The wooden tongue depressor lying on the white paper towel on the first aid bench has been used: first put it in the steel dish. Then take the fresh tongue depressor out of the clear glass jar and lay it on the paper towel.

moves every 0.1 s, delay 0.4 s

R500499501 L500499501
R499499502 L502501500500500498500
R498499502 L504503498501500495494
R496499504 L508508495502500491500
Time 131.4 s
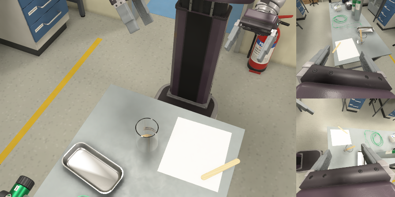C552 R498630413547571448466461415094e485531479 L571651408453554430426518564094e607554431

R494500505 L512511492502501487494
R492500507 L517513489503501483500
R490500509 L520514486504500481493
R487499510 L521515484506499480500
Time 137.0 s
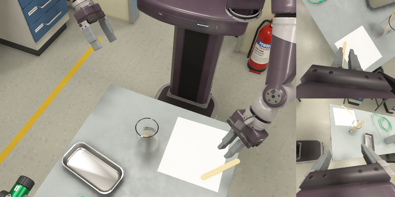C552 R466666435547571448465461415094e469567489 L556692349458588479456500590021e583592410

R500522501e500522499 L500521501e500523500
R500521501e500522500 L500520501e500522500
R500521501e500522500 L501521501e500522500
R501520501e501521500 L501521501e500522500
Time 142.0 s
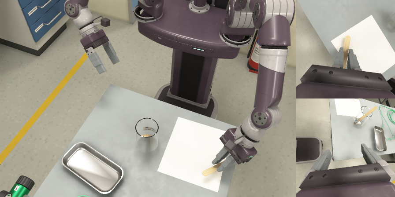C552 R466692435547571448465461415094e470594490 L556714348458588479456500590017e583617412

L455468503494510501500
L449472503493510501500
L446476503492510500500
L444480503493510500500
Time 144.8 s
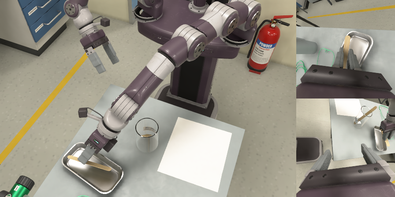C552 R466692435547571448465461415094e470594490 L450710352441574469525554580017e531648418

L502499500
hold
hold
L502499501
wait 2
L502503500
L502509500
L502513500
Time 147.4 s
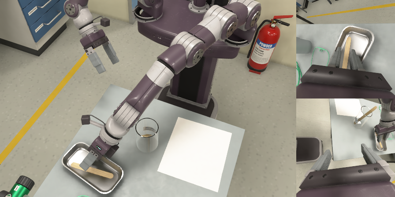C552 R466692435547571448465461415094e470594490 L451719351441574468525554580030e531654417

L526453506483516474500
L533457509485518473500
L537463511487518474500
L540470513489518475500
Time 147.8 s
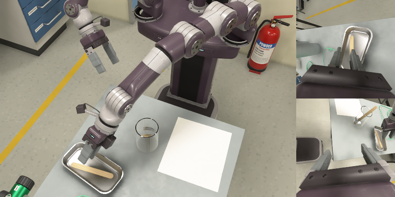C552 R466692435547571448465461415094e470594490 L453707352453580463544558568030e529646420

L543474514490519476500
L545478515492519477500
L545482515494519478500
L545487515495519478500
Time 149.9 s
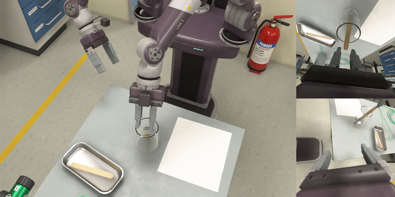C552 R466692435547571448465460415094e470594490 L499688367493587452598498482030e546604437

L501505500
hold
hold
L501499500500500500483
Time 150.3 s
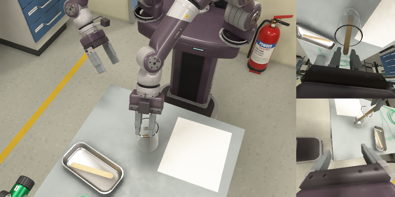C552 R466692435547571448465461415094e470594490 L498694365493588452598498482030e545607434

hold
hold
hold
L502499501500500500494
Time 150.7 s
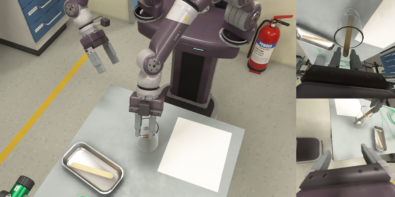C552 R466692435547571448465460415094e470594490 L498695365493588452598498482030e544608434

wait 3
L501492500499500500500
L500483499497500501500
L500469498495500501500
L500458498494500502500
L500450498493500502500
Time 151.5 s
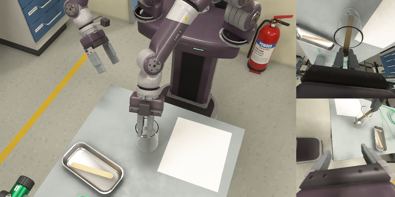C552 R466692435547571448465461415094e470594490 L498695365493588452598498482017e544608434

L501446497492499502500
L504445497492499501500
L509450498493500501500
L525472502497501501500
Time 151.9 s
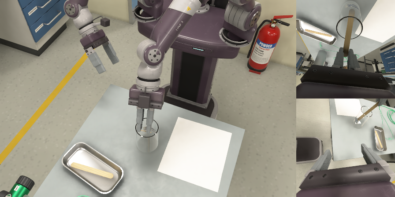C552 R466692435547571448465461415094e470594490 L498684364491584447598498482017e547603438

L541498507502501500500
L549518510506501499500
L549528510508501498500
L546533510508501498500
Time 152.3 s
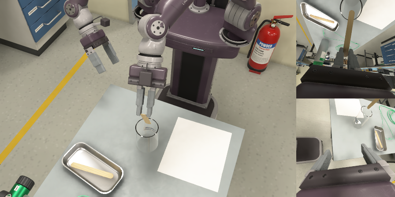C552 R466692435547571448465461415094e470594490 L499662363490578438598499482017e553596444

L543533509508501498500
L540532508507501499500
L537531507507501499500
L532531506506501499500
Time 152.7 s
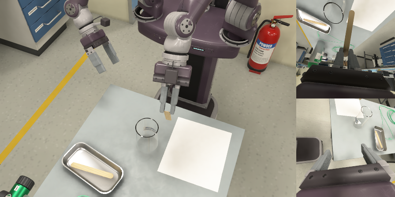C552 R466692435547571448465460415094e470594490 L517667366489581443598499480017e563591448

L527531504506501498500
L521531501506500498500
L514530498505500499500
L506527492503500500500
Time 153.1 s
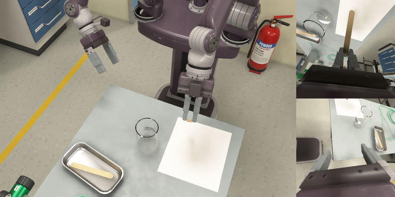C552 R466692435547571448465461415094e470594490 L533681369489587452598500478017e569590446

L500523487
L496520482500500500500
L495519480
L496520480
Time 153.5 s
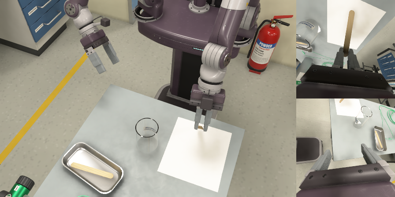C552 R466692435547571448465461415094e470594490 L542694369490591459597500477017e569594439

L496521482
L496523484
L497524486
L498523489
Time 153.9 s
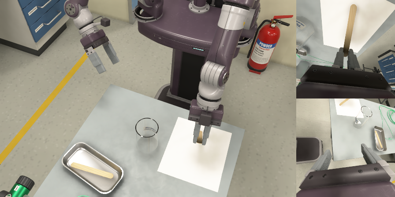C552 R466692435547571448465460415094e470594490 L541703363490592461597500477017e566601430

L498520492
L499516495
L499512497
L500507498
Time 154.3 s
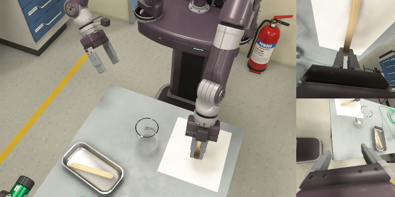C552 R466692435547571448465460415094e470594490 L539713355490592461597500477017e563609421

hold
hold
hold
hold
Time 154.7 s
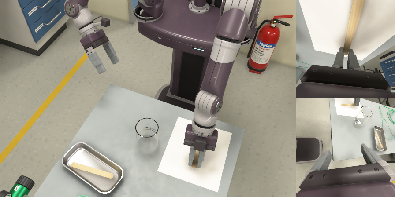C552 R466692435547571448465460415094e470594490 L539721353490592461597500477017e562615417

hold
L499499500
hold
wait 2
L501499501500500500514
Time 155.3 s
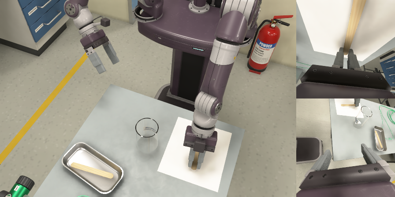C552 R466692435547571448465461415094e470594490 L539722353490591460597500477017e561616417

L501499501500500500513
hold
hold
L500496500500500500503
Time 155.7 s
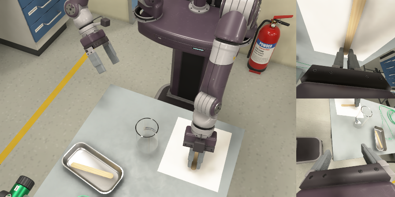C552 R466692435547571448465461415094e470594490 L538722352490591460597500477018e561616417

L500490501
L501481502500500500512
L502471503
L502462505500500500524
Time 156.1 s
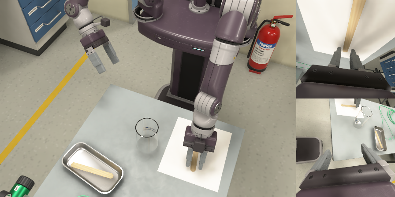C552 R466692435547571448465461415094e470594490 L538722352490591461597500477030e561616417

L502454509
L503453510500500500518
L503458510
L503468508501500500507
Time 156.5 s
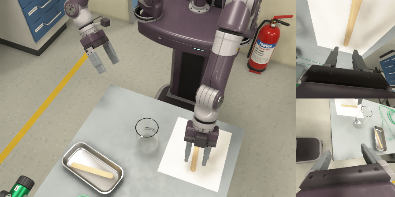C552 R466692435547571448465461415094e470594490 L539713353490591460597500477060e562611420

L502478506
L501487503
L501494502
hold
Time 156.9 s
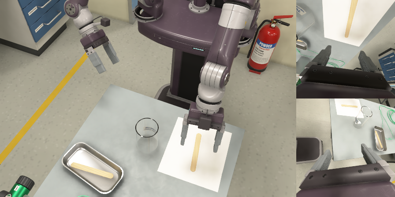C552 R466692435547571448465461415094e470594490 L539695357490591460597500477094e566600429

hold
hold
hold
hold
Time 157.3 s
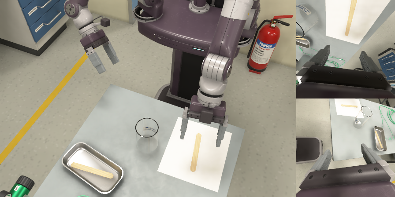C552 R466692435547571448465461415094e470594490 L540690358490591461597501477094e568597433

hold
hold
hold
hold
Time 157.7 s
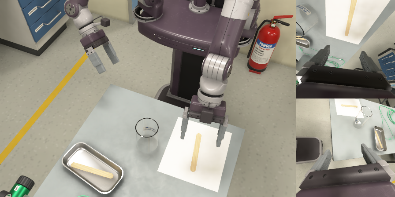C552 R466692435547571448465461415094e470594490 L540690358490591461597501477094e568597433

hold
hold
hold
hold
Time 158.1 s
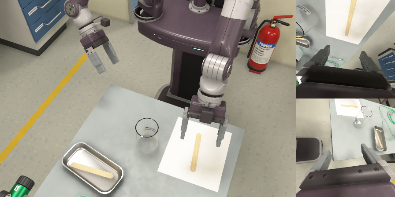C552 R466692435547571448465461415094e470594490 L540690358490591461597501477094e568597433

done
